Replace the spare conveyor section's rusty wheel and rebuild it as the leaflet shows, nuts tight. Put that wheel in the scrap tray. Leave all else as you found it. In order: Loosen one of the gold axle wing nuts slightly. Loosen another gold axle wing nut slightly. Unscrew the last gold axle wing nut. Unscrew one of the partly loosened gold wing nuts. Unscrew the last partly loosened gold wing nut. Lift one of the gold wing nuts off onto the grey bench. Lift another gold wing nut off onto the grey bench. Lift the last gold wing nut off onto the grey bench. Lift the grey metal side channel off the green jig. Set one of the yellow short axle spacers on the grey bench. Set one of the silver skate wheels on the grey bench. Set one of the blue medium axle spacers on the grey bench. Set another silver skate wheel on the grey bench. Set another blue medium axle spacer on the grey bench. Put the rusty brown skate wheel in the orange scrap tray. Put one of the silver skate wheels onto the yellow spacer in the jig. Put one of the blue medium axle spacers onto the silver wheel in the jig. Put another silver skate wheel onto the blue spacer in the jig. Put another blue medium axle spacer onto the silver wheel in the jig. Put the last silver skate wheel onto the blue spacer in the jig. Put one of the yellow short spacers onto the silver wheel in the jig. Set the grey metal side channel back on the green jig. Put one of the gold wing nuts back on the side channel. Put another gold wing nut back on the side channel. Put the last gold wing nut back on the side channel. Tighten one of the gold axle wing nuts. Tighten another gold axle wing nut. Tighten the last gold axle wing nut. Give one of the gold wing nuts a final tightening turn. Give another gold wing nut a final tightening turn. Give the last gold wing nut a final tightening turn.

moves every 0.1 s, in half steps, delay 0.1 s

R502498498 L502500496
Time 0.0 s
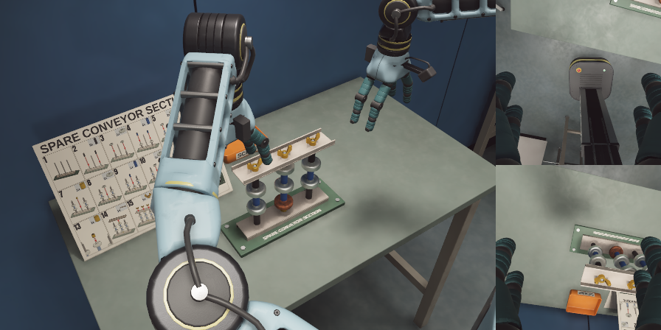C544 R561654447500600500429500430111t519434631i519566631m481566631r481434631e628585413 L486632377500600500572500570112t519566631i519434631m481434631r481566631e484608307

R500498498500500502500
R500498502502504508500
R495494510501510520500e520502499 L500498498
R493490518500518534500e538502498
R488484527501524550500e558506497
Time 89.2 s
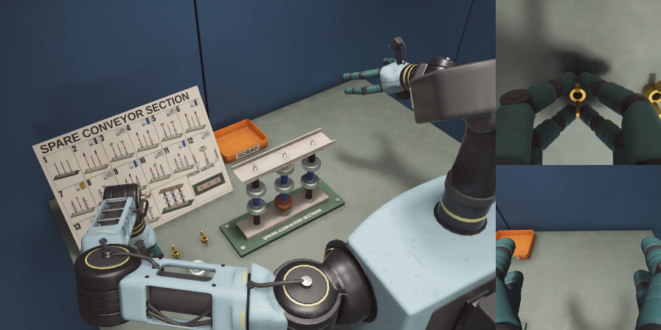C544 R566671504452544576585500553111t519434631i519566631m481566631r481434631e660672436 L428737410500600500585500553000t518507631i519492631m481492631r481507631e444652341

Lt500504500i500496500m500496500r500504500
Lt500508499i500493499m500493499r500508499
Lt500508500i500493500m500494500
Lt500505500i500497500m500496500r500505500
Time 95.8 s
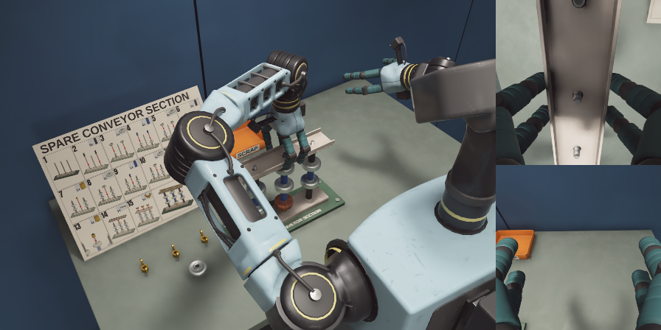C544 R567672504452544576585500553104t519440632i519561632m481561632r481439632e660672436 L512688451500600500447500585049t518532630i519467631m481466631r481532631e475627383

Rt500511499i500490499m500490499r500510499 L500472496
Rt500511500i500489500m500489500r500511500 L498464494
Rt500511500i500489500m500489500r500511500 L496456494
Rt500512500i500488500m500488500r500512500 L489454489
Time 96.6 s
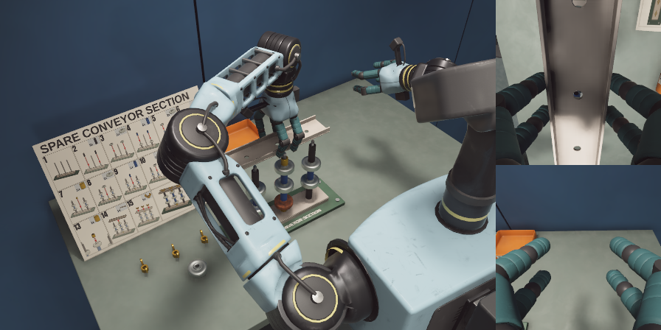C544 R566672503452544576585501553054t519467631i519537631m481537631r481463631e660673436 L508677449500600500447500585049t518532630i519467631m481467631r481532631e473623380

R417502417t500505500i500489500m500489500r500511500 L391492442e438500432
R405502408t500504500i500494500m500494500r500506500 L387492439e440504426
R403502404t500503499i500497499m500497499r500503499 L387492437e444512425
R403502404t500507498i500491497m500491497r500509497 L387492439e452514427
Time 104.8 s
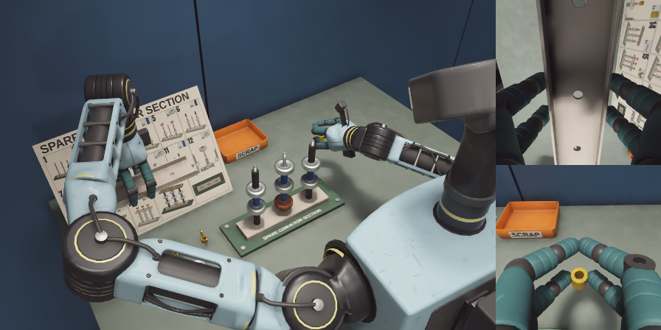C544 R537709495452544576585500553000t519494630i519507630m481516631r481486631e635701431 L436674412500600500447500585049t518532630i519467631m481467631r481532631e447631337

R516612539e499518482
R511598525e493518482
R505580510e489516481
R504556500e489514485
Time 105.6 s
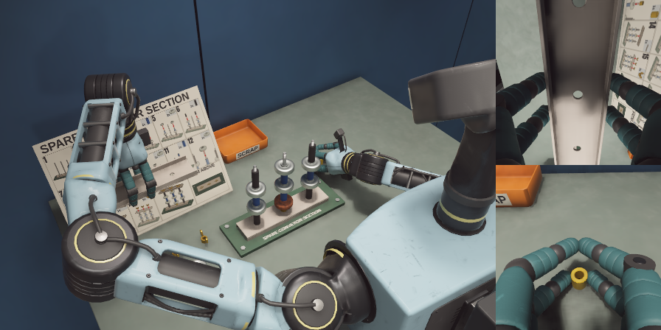C544 R539734501452544576585500553000t519494630i519507630m481516631r481486631e634706425 L435673412500600500447500585049t518532630i519467631m481467631r481532631e447631337

hold
hold
R502498498
hold
hold
R500498498
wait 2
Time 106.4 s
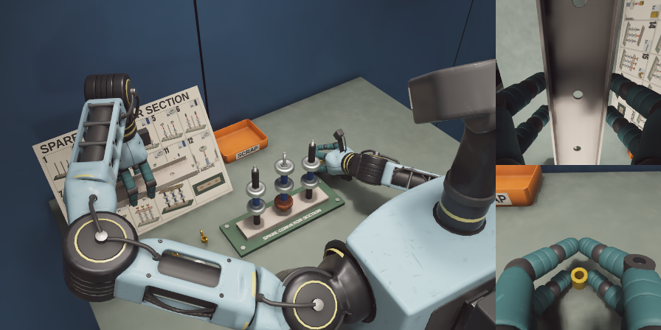C544 R539734501452544576585500553000t519494630i519507630m481516631r481486631e634706425 L436674412500600500447500585049t518532630i519467631m481467631r481532631e447631337

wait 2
Rt500497500i500501499m500499499r500501499
Rt500489501i500510500m500504500r500495500
Rt500484501i500515501m500507501r500492501 Lt500482497m500532489r500472492
Ri500514501r500491500
Rr500494500
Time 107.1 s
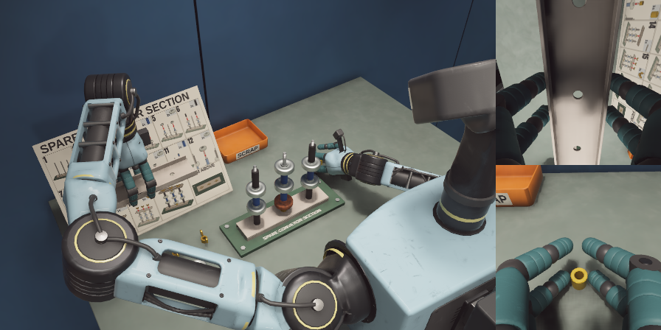C544 R539734501452544576585500553013t519485631i519514630m481519631r481483631e634706425 L435674412500600500447500585050t518533630i519467631m481467631r481532631e447631337

Rt500497500m500502500r500497500
Ri500502500
hold
hold
R504474498t500489500i500512500m500512500r500489500
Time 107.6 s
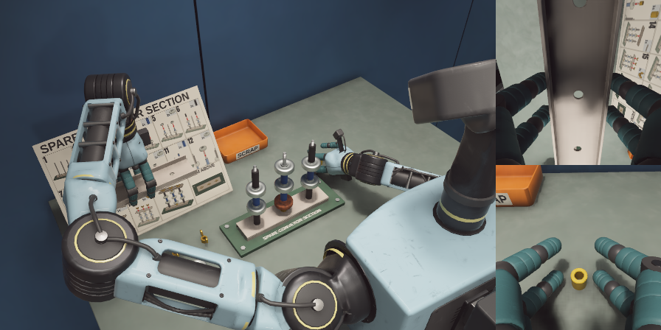C544 R539734501452544576585500553029t519477631i519523631m481523631r481477631e634706425 L435674412500600500447500585050t518533631i519467631m481467631r481533631e447631337

R502446498t500486500i500514500m500514500r500486500
R496412492
R489390483e498476530
R482376473e488476533
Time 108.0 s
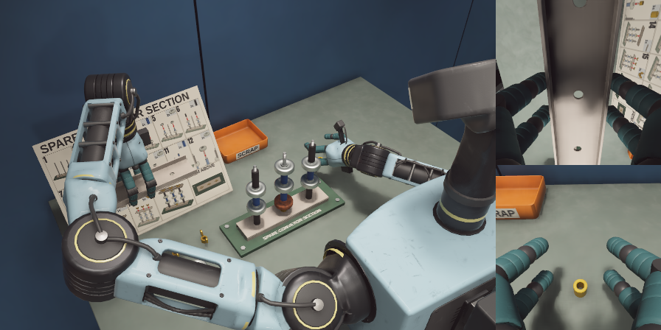C544 R539724501452544576585500553054t519464631i519535631m481535631r481465631e635705426 L436674412500600500447500585050t518533631i519467631m481467631r481533631e447631337

R476374467e478476535
R474374464m500501500e466480534
R474374464e456478536
R472372464e448476535
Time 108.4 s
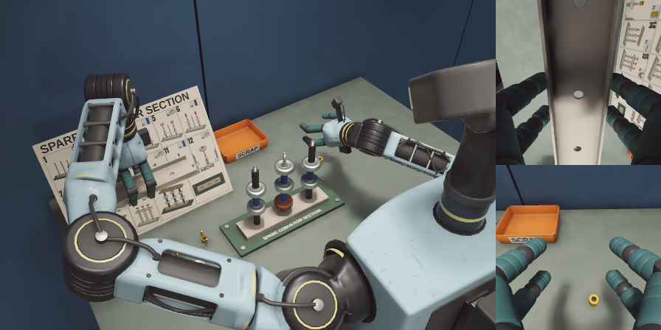C544 R534703495452544576585500553057t519463631i519536631m481536631r481463631e632701432 L435674412500600500447500585050t518533631i519467631m481467631r481533631e447631337

R472374462e440472537
R470384456e434472532
R469400448e432474526
R464428432e431482516
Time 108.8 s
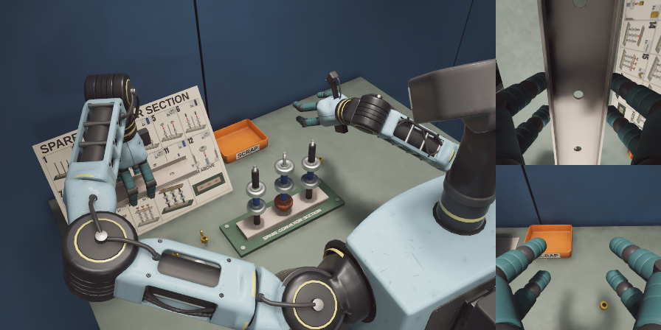C544 R529681488452544576585500553057t519463631i519537631m481537631r481463631e623696438 L435674412500600500447500585050t518533631i519467631m481467631r481533631e447631337

R459454413e430492504
R452476397e426500494
R448490387e423502486
R449496385e423502482
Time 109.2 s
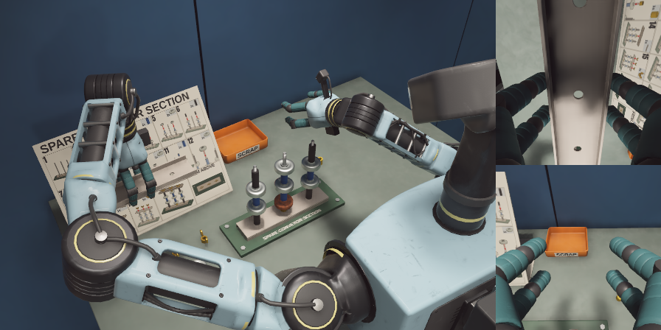C544 R521674473452544576585500553057t519463631i519537631m481537631r481463631e610694440 L435674412500600500447500585050t518533631i519467631m481467631r481533631e447631337

R452502391e427502478
R461514410
R472532432
R486560459
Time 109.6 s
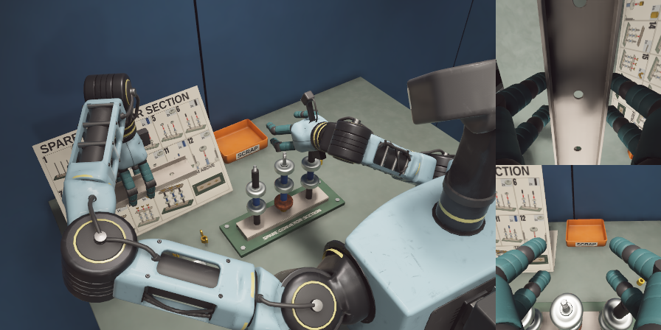C544 R513674457453544576585500553057t519463631i519537631m481537631r481463631e598695436 L435674412500600500447500585050t518533631i519467631m481467631r481533631e447631337

R495580480e525530481
R502586492e537528486
R504576498
R504548498
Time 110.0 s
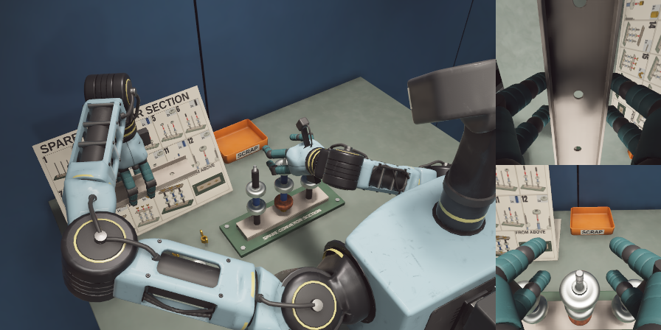C544 R511688452453544576585500553057t519463631i519537631m481537631r481463631e600699432 L436673412500600500447500585050t518533631i519467631m481467631r481533631e447631337

hold
hold
hold
hold
hold
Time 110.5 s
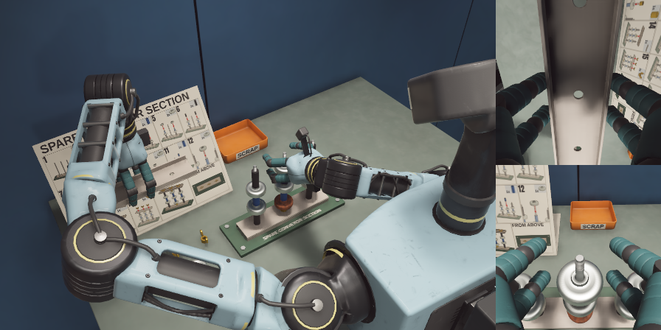C544 R511693451452544576585500553057t519463631i519537631m481537631r481463631e603701431 L435674412500600500447500584050t518533631i519467631m481467631r481533631e447631337

hold
R504498500
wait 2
Rt500512500i500488500m500488500r500512500
hold
Rt500505500i500496500m500496500r500504500
Rt500506498i500489497m500488497r500512497
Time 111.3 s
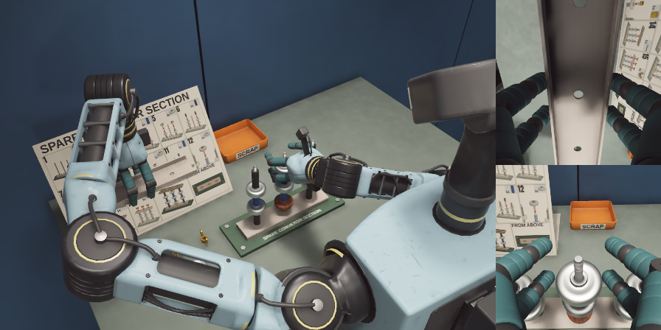C544 R511693452452544576585500553042t519471631i519530631m481530631r481470631e603701431 L435674412500600500447500585050t518533631i519467631m481467631r481533631e447631337

Rt500513495i500478492m500476492r500524492
Rt500521492i500468487m500465486r500534486
Rt500515494i500476490m500467487r500532487
Rt500491504i500514505m500496500r500504500
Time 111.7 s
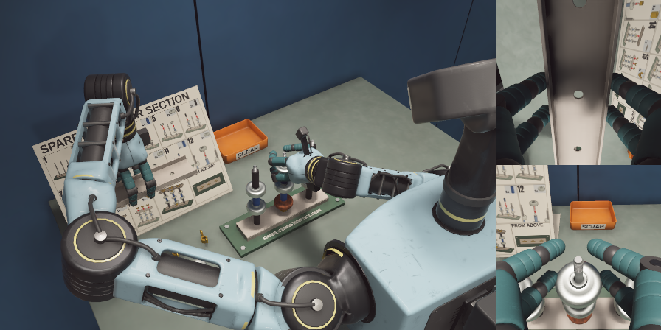C544 R511693452452544576585500553019t519481628i519516628m481528631r481472631e603701431 L435674412500600500447500585050t518533631i519467631m481467631r481533631e447631337

R506498496i500522509m500495500r500504501
Rr500505501
Rm500493500r500507500
Rm500492499r500509499
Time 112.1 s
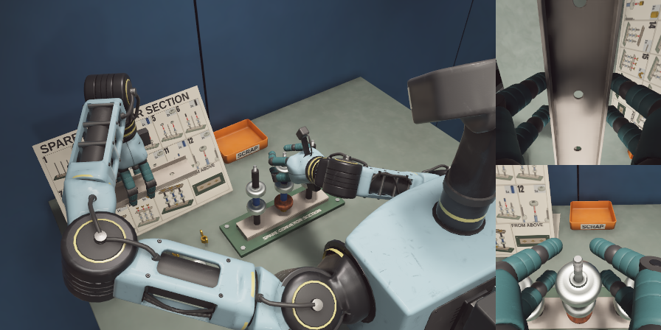C544 R511693452452544576585500553027t519477631i519521630m481529632r481470632e603701431 L435673412500600500447500585050t518533631i519467631m481467631r481533631e447631337

Rm500491499r500510499
Rm500490498
R504488498m500489498r500511498
R504466498m500488498r500512497
R504442498r500513497
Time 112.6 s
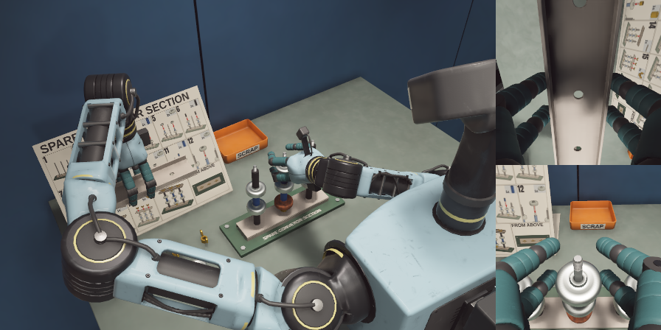C544 R511692452452544576585500553032t519476631i519524631m481529632r481471632e603701431 L435674412500600500447500585050t518533631i519467631m481467631r481533631e447631337

R504426498m500487498r500513497e465474514
R504420498m500486497r500514496e465468518
R510422503m500485497r500515496
R521434511m500485496r500516496
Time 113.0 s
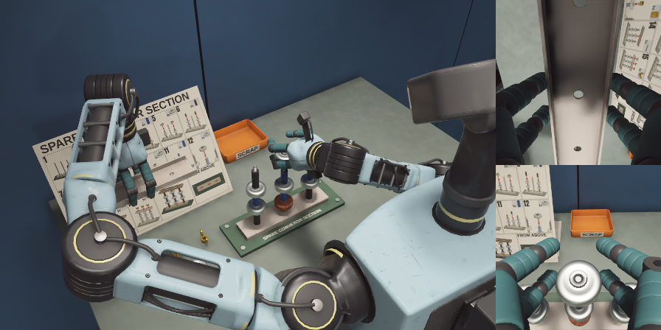C544 R511683452452544576585500553032t519476631i519524631m481529632r481471632e598698433 L435674412500600500447500585050t518533631i519467631m481467631r481533631e447631337

R541456524m500484496r500516496
R564476540m500483495r500517495
R587490555m500482495e581506521
R600496564r500518495e601508518
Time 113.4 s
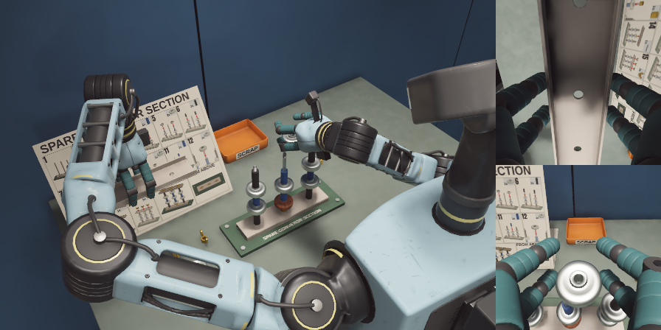C544 R515673454452544576585500553032t519476631i519524631m481529632r481472632e599695436 L435674412500600500447500585050t518533631i519467631m481467631r481533631e447631337

R606498566m500481495r500519495e611504512
R602506564e612506500
R591522561m500480494r500520494e613506488
R573546556m500479494r500521494e606510476
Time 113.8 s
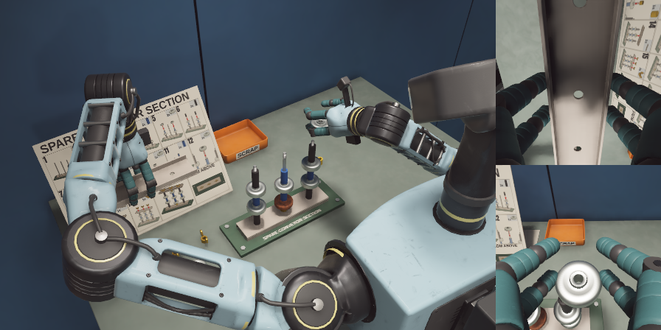C544 R534673467452544576584500554032t519476631i519524631m481528632r481472632e618697438 L436673412500600500447500585050t518533631i519467631m481467631r481533631e447631337

R553570549m500479493e596512465
R538592544m500478493r500522493e584512461
R528606542r500523493e573512458
R524616541m500477493e563510458
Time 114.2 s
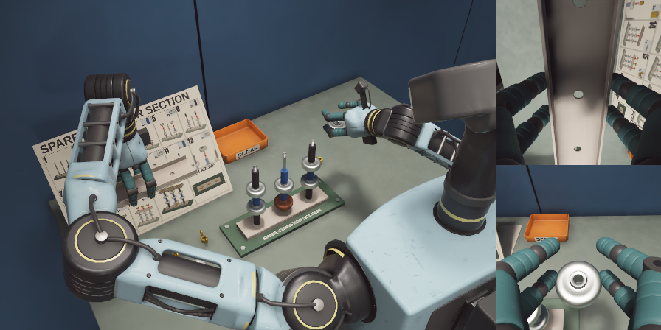C544 R543681476452544576585500553032t519476631i519524631m481528632r481472632e636699433 L436673412500600500447500585050t518533631i519467631m481467631r481533631e447631337

R524618539m500476492r500524492e552508461
R524618539r500525492e540508464
R524618539m500475492e530510468
R522618537r500526491e518512471
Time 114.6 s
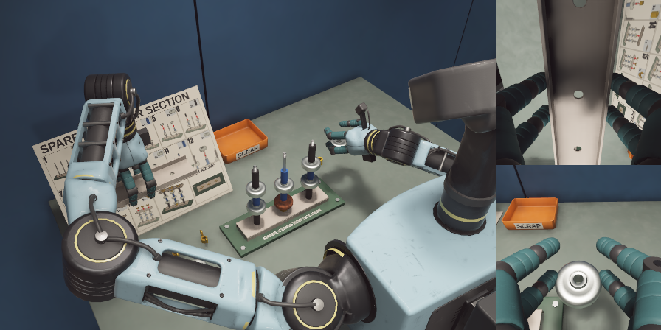C544 R547704484452544576585500553032t519476631i519524631m481528632r481472632e646700426 L436674412500600500447500585050t518533631i519467631m481467631r481533631e447631337

R520616535m500474491e509514475
R516606527r500527491e499516476
R511590515m500473491r500528491e493518478
R506568504m500472490r500528490e491518481
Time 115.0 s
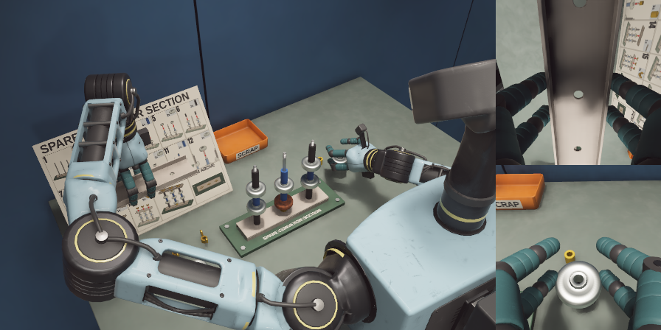C544 R550722490452544576585500553032t519476631i519524631m481528632r481472631e648702421 L436673412500600500447500585050t518533631i519467631m481467631r481533631e447631337

R502544498r500529490e491514489
R502524498m500471490
R502510498m500471489r500530489
Rm500470489
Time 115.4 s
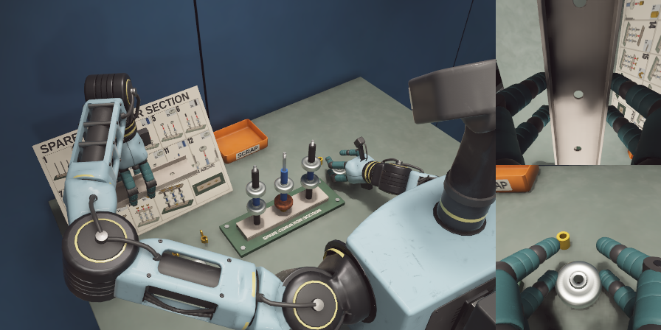C544 R551734492452544576585500553032t519476631i519524631m481528632r481472632e647705418 L436674412500600500447500585050t518533631i519467631m481467631r481533631e447631337

Rr500531489
Rm500469488r500531488
Rr500532488
Rt500487500i500513500m500480492r500520492
Rm500482493r500519493
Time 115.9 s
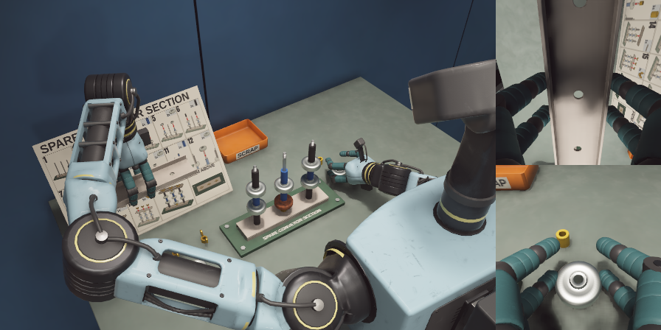C544 R551734492452544576585500553032t519476631i519524631m481528632r481472631e647705418 L436673412500600500447500585050t518533631i519467631m481467631r481533631e447631337

Rm500484494r500517494
Rm500485495r500516495
Rt500499500m500486495r500514495
Rm500488496r500512496
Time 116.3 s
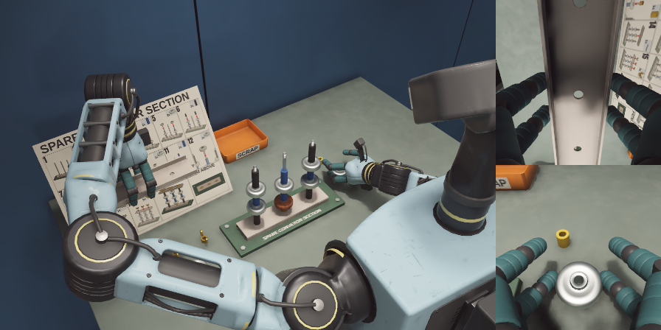C544 R551734492452544576585500553057t519463631i519537631m481529630r481472630e647705418 L436673412500600500447500585050t518533631i519467631m481467631r481533631e447631337

Rm500489497r500510497
Rm500491498r500509498
Rm500492498r500507498
Rm500494499r500506499
Rm500495499r500504499
Rm500497500r500503500
Rm500498500r500502500
Rm500499501r500500501
Rm500501501r500499501
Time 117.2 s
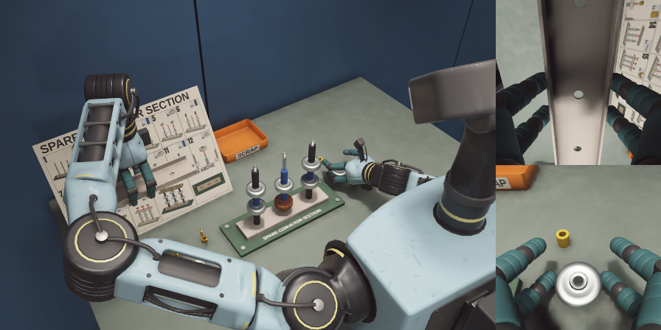C544 R551734492452544576585500553057t519463631i519537631m481530630r481470630e647705418 L436674412500600500447500585050t518533631i519467631m481467631r481533631e447631337

Rm500502501r500498501
R502492498m500503500r500497500
R502480498m500505500r500495500
R502470498m500505500r500495500
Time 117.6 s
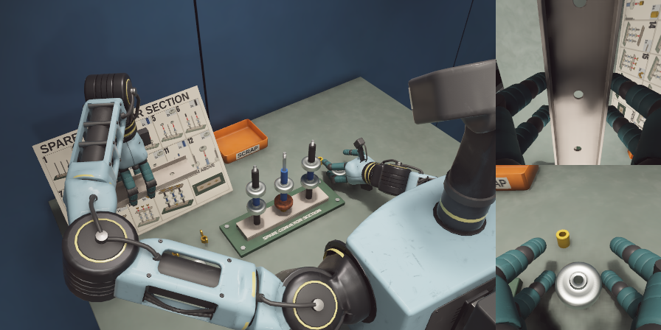C544 R551734492452544576585500553057t519463631i519537631m481531631r481468631e647705418 L436673412500600500447500585050t518533631i519467631m481467631r481533631e447631337

R502466498m500504500r500496500
R502470498
Rm500502500
hold
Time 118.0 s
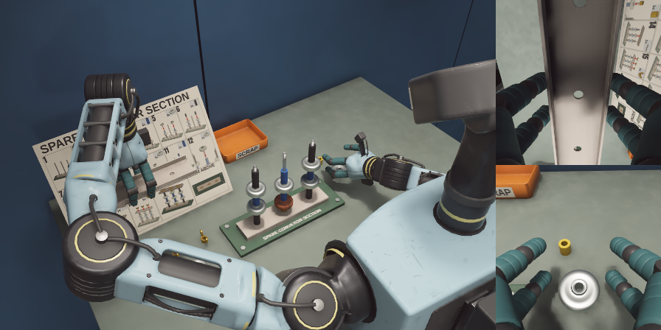C544 R551730492452544576585500553057t519463631i519537631m481536631r481464631e648704419 L436674412500600500447500585050t518533631i519467631m481467631r481533631e447631337

hold
hold
R502474496t500512500i500488500m500488500r500512500
R499446490e503486516
R493414478t500512500i500488500m500488500r500512500e501482524
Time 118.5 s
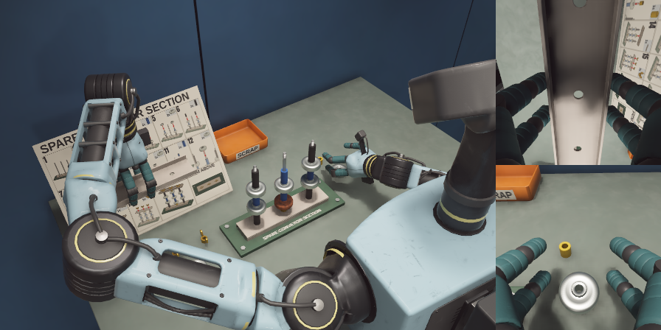C544 R551727492452544576585500553054t519465631i519535631m481535631r481465631e648703420 L436674412500600500447500585050t518533631i519467631m481467631r481533631e447631337

R486392465t500504499i500494499m500494499r500506499e492484528
R483380455t500512496i500481494m500481494r500519494e482488529
R481376453t500504499i500494499m500494499r500506499e470492532
R479374451t500510498i500486496m500486496r500514496e458494538
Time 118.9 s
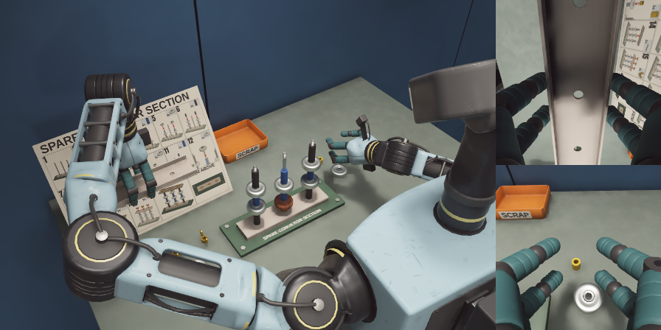C544 R549710487452544576585500553028t519477630i519522630m481522630r481478630e648700424 L436673412500600500447500585050t518533631i519467631m481467631r481533631e447631337

R479374451t500495502i500507503m500507503r500492503e446494541
R479378451e431492544
R475384450e419490545
R461402446i500505501e403490543
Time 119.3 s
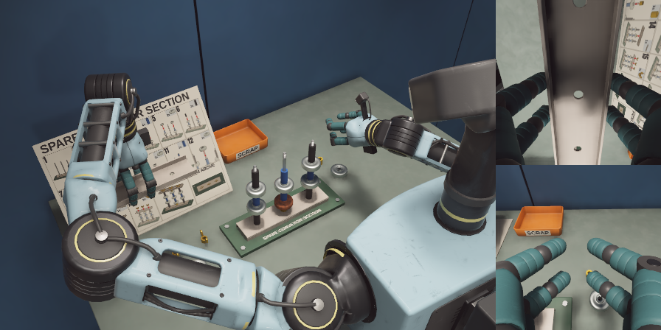C544 R545689478452544576585500553022t519479630i519518630m481518630r481482630e639699431 L436673412500600500447500585050t518533631i519467631m481467631r481533631e447631337

R445424441e390490536
R424454434e380492523
R410476429e377494511
R400490424e378492499
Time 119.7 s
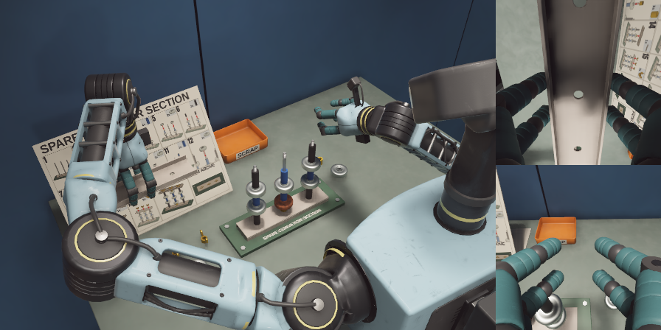C544 R536675468453544576585500553030t519477631i519523631m481522631r481477631e621698437 L436674412500600500447500585050t518533631i519467631m481467631r481533631e447631337

R398498424e384490489
R410506433
R429518446
R456544463
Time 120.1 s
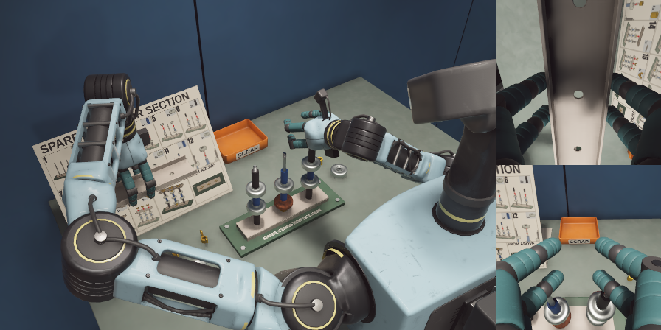C544 R518674456453544577585500552030t519477631i519523631m481523631r481477631e601696436 L435674412500600500447500585050t518533631i519467631m481467631r481533631e447631337

R479570479e509524480
R494592492e537530484
R502602498e545530485
R504596498e543528484
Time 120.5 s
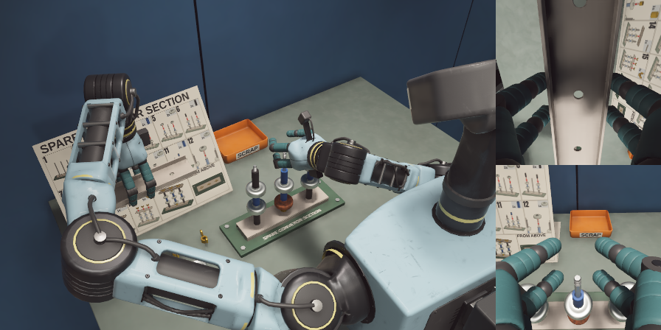C544 R511684451453544577585500553030t519477631i519523631m481523631r481477631e599699432 L435673412500600500447500585050t518533631i519467631m481467631r481533631e447631337

R504580498
R502550498
hold
hold
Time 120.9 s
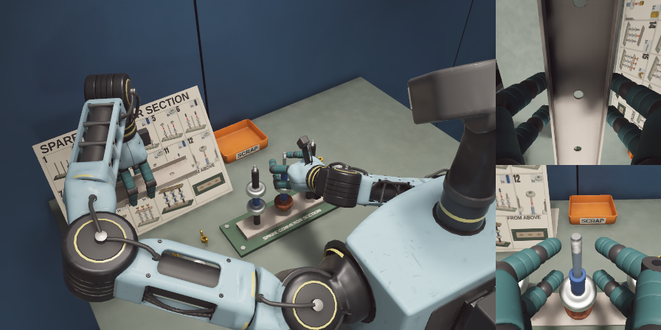C544 R511699451453544576585500553030t519477631i519523631m481523631r481477631e606704430 L435674412500600500447500585050t518533631i519467631m481467631r481533631e447631337

hold
R504498498
Rt500504500i500495500m500495500r500505500
hold
Rt500504500i500495500m500495500r500506500
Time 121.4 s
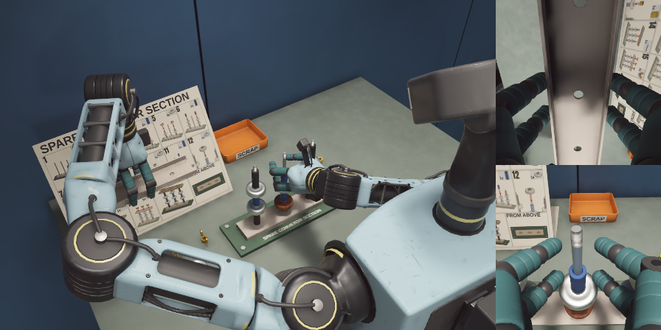C544 R511700451452544576585500553026t519479631i519521631m481521631r481478631e606704430 L435674412500600500447500585050t518533631i519467631m481467631r481533631e447631337

Rt500504500i500495500m500495500r500506500
Rt500504500i500495500m500495500r500505500
Rt500504500i500495500m500495500r500506500
Rt500504500i500495500m500497500r500503500
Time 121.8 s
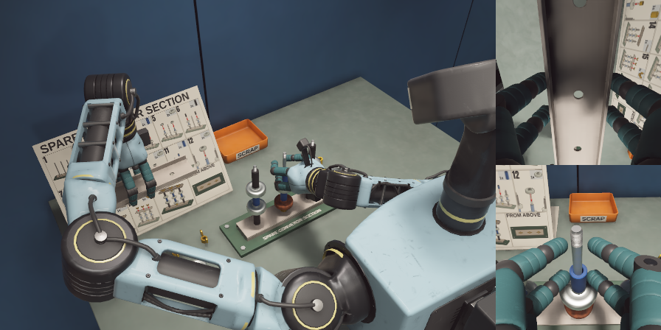C544 R511700451452544576585500553016t519484631i519516631m481516631r481484631e606704430 L435674412500600500447500585050t518533631i519467631m481467631r481533631e447631337

Rt500504501i500495500m500500499r500501500
Rt500504500i500495500m500500499r500500499
Rt500505500i500495500
Rt500506500i500495500
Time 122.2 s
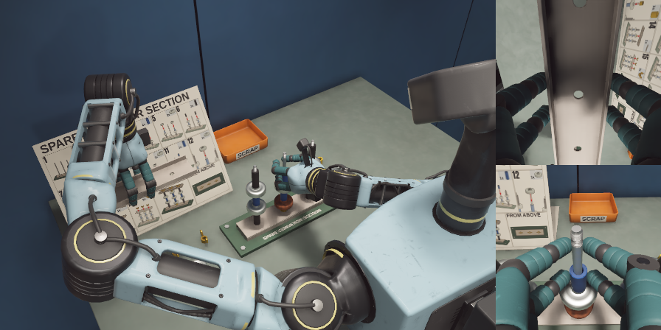C544 R511700451452544576585500553005t519488631i519510631m481516631r481484632e606704430 L435674412500600500447500585050t518533631i519467631m481467631r481533631e447631337

Rt500505500i500495500
Rt500505500i500496500
Rt500502498i500495497m500494498r500506498
Rt500506496i500489494m500488496r500513495
Rt500501498i500496497m500495498r500506498
hold
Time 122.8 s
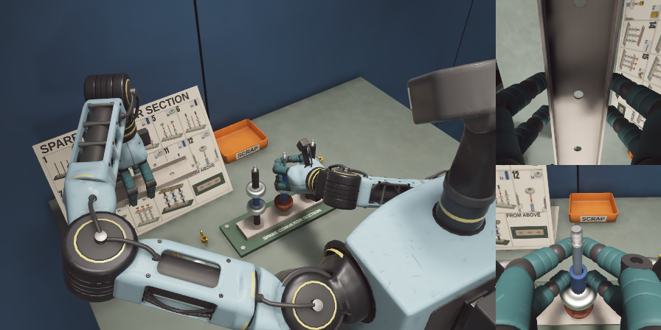C544 R511700451452544576585500553000t519493631i519505631m481515631r481485631e606704430 L435674412500600500447500585050t518533631i519467631m481467631r481533631e447631337

Rm500496499
hold
Ri500497499
hold
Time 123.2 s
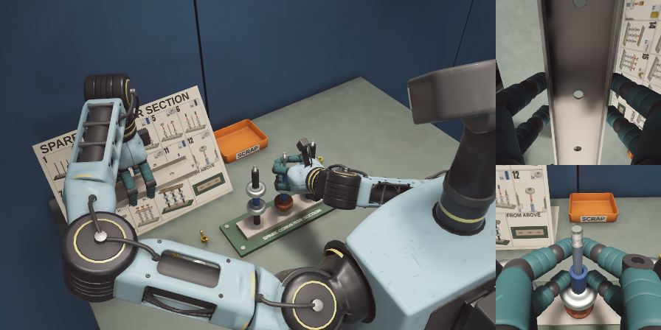C544 R511700451452544576585500553000t519493630i519506630m481515631r481485631e606704430 L435674412500600500447500585050t518533631i519467631m481467631r481533631e447631337

hold
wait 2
R504476498
R504454498
R504432498e471480514
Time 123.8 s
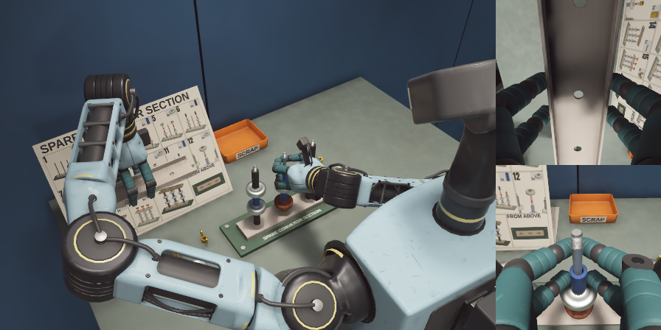C544 R511698451452544576585500553000t519493630i519506630m481515631r481485631e606704430 L435674412500600500447500585050t518533631i519467631m481467631r481533631e447631337

R504420500e465474518
R504414498e461470518
R504412498e459468516
R504414498502500500500
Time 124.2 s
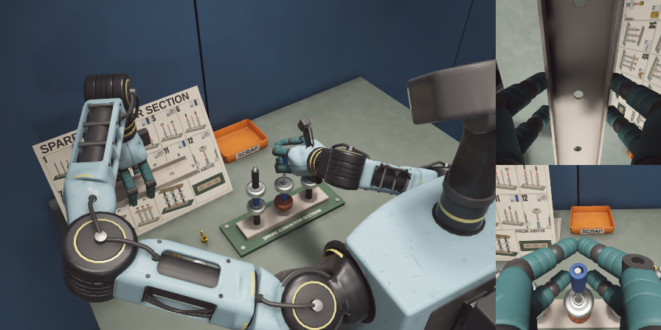C544 R511685451452544576585500553000t519493630i519506630m481515631r481485631e600700432 L435674412500600500447500585050t518533631i519467631m481467631r481533631e447631337

R508420502
R521434511
R541454524
R566474542e549498521
